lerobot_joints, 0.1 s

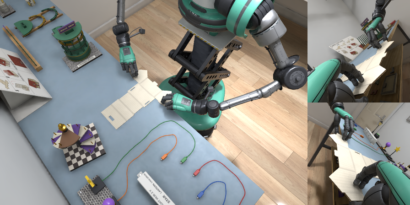R joints 29 69 -49 122 83 -28 -29, 409 -123 14, 15 25 -96, 46 84 29, 29, tips 15 24 125, 23 68 125, 7 68 125, -10 40 66, -21 39 59. L joints -4 54 -18 112 123 -33 -86, 409 130 2, 29 -54 -79, -36 70 -61, 29, tips 15 -25 124, 24 -69 126, 6 -70 125, -10 -40 66, -22 -39 60. Torso joints 236. Base. Camera 768 484 910, -30 -39 -87, -73 68 -5
{"right_j1.pos": 29.0, "right_j2.pos": 69.2, "right_j3.pos": -49.2, "right_j4.pos": 122.2, "right_j5.pos": 82.6, "right_j6.pos": -28.3, "right_j7.pos": -29.3, "right_grip.pos": 31, "right_thumb_x.pos": 14.7, "right_thumb_y.pos": 23.7, "right_thumb_z.pos": 124.6, "right_index_x.pos": 23.4, "right_index_y.pos": 67.9, "right_index_z.pos": 125.1, "right_middle_x.pos": 6.6, "right_middle_y.pos": 68.3, "right_middle_z.pos": 125.0, "right_ring_x.pos": -9.9, "right_ring_y.pos": 40.1, "right_ring_z.pos": 66.0, "right_little_x.pos": -21.0, "right_little_y.pos": 39.3, "right_little_z.pos": 59.3, "left_j1.pos": -3.5, "left_j2.pos": 54.0, "left_j3.pos": -18.2, "left_j4.pos": 112.2, "left_j5.pos": 123.0, "left_j6.pos": -33.2, "left_j7.pos": -86.4, "left_grip.pos": 30, "left_thumb_x.pos": 15.0, "left_thumb_y.pos": -25.4, "left_thumb_z.pos": 124.3, "left_index_x.pos": 23.6, "left_index_y.pos": -69.1, "left_index_z.pos": 125.7, "left_middle_x.pos": 6.1, "left_middle_y.pos": -69.6, "left_middle_z.pos": 125.0, "left_ring_x.pos": -9.9, "left_ring_y.pos": -39.9, "left_ring_z.pos": 65.6, "left_little_x.pos": -21.7, "left_little_y.pos": -38.6, "left_little_z.pos": 59.9, "t1.pos": 235.9, "forward.pos": 0.0, "left.pos": 0.0, "turn_left.pos": 0.0}

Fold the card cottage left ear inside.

{"right_j1.pos": 36.4, "right_j2.pos": 63.6, "right_j3.pos": -50.8, "right_j4.pos": 122.8, "right_j5.pos": 70.2, "right_j6.pos": -44.9, "right_j7.pos": -14.2, "right_grip.pos": 29, "right_thumb_x.pos": 15.1, "right_thumb_y.pos": 25.7, "right_thumb_z.pos": 124.3, "right_index_x.pos": 23.9, "right_index_y.pos": 68.4, "right_index_z.pos": 125.2, "right_middle_x.pos": 6.6, "right_middle_y.pos": 68.5, "right_middle_z.pos": 125.5, "right_ring_x.pos": -9.9, "right_ring_y.pos": 40.1, "right_ring_z.pos": 65.9, "right_little_x.pos": -21.5, "right_little_y.pos": 39.3, "right_little_z.pos": 58.9, "left_j1.pos": -2.9, "left_j2.pos": 54.1, "left_j3.pos": -18.9, "left_j4.pos": 111.9, "left_j5.pos": 122.5, "left_j6.pos": -33.1, "left_j7.pos": -85.8, "left_grip.pos": 29, "left_thumb_x.pos": 15.1, "left_thumb_y.pos": -25.4, "left_thumb_z.pos": 124.3, "left_index_x.pos": 23.6, "left_index_y.pos": -68.1, "left_index_z.pos": 124.7, "left_middle_x.pos": 6.0, "left_middle_y.pos": -68.5, "left_middle_z.pos": 125.4, "left_ring_x.pos": -9.9, "left_ring_y.pos": -40.0, "left_ring_z.pos": 66.2, "left_little_x.pos": -21.2, "left_little_y.pos": -38.6, "left_little_z.pos": 59.6, "t1.pos": 235.5, "forward.pos": 0.0, "left.pos": -0.1, "turn_left.pos": 0.0}
